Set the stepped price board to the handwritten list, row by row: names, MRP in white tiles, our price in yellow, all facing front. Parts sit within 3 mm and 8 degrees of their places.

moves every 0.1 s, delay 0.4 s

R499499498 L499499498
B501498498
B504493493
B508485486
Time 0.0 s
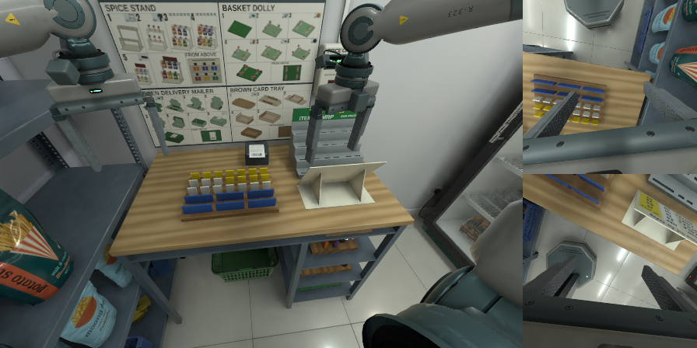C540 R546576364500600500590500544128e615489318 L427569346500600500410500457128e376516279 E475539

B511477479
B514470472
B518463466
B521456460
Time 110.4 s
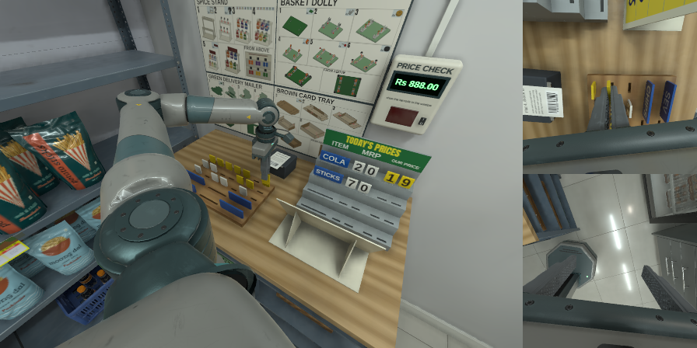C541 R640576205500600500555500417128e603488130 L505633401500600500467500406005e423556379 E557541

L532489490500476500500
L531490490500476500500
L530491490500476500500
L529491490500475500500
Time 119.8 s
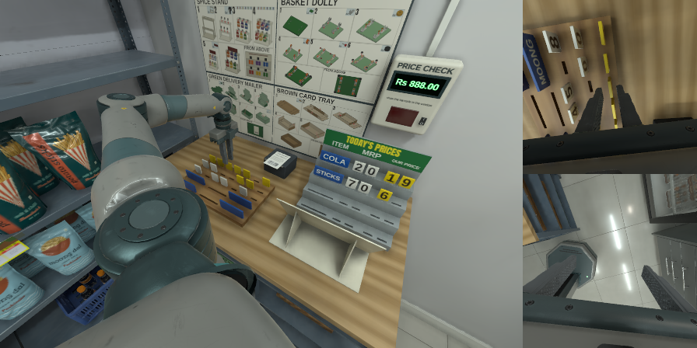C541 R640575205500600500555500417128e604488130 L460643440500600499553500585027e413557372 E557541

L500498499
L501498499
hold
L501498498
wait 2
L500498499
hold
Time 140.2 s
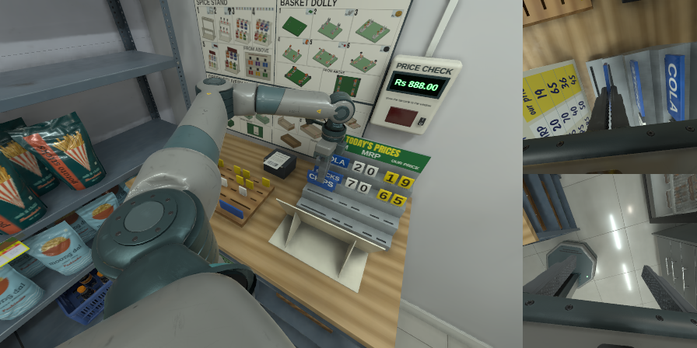C541 R639576205500600500555500417128e603488130 L554625389501600500556500583005e469553390 E557541

L499507500501500500500
hold
L499499499
hold
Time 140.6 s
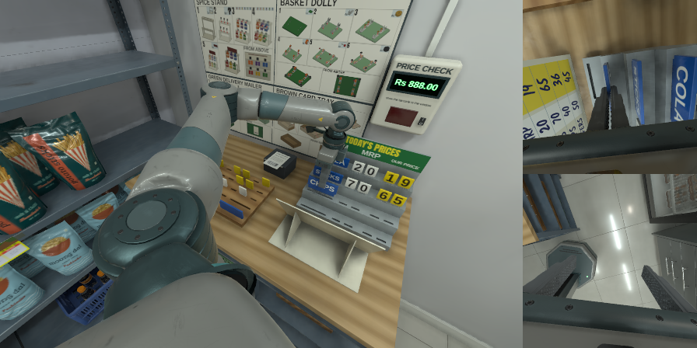C541 R639576205500600500555500417128e603488130 L555632388501600500554500584005e470555390 E557541

hold
L499502499
L499505499
L499509499
L499511500
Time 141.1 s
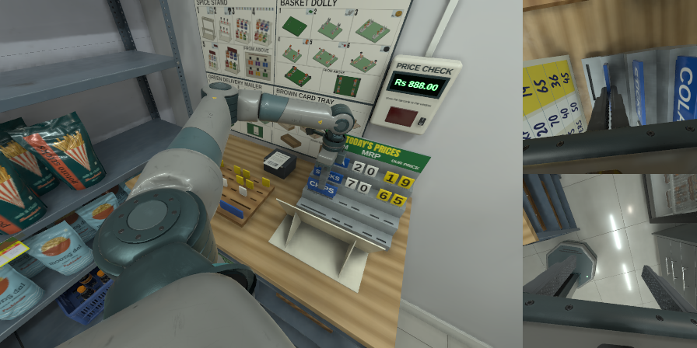C541 R639576205500600500555500417128e603488130 L555633388500600500554499584005e470556391 E557541

L499511500
L499509499500500500513
hold
hold
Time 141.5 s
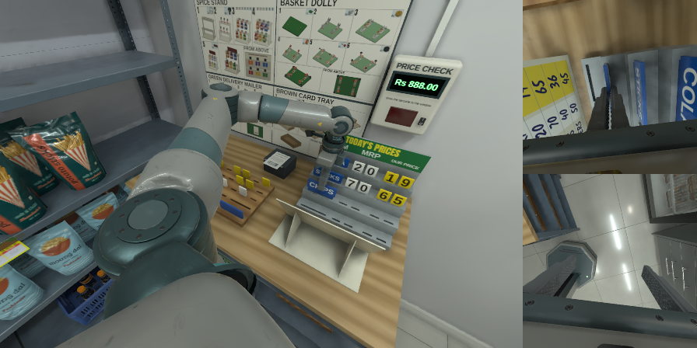C541 R639576205500600500555500417128e603488130 L555636388500600500554500584005e471557390 E557541

hold
L500498500
L500491500
L497483501
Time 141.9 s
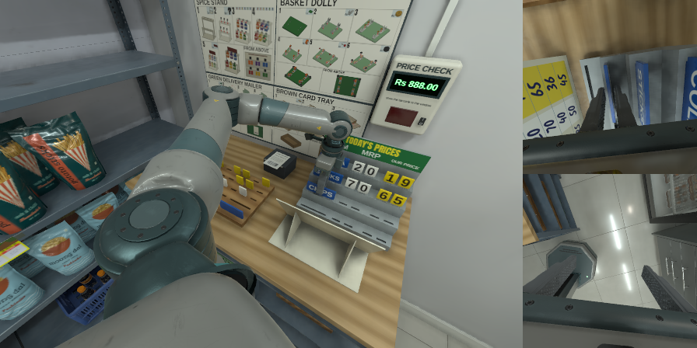C541 R639576205500600500555500417128e603488130 L555638388500600500554500584018e471558390 E557541

L487474507
L473470515500500500503
L457477523
L444488527
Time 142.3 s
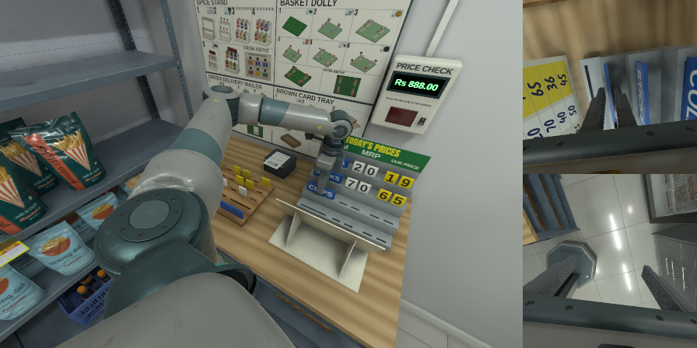C541 R639576205500600500555500417128e603488130 L555636389500600500554500584018e471557390 E557541

L436499527
L432504525
L431507520
L430508517500500501503
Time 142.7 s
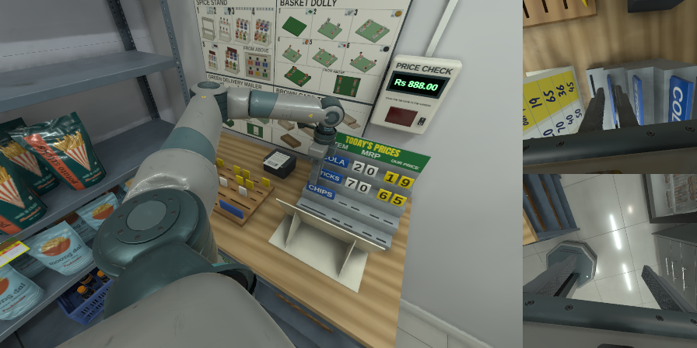C541 R639576205500600500555500417128e603488130 L544629395500600500554500584021e459555390 E557541

L429509514
L429509513
L428510512
L428510512
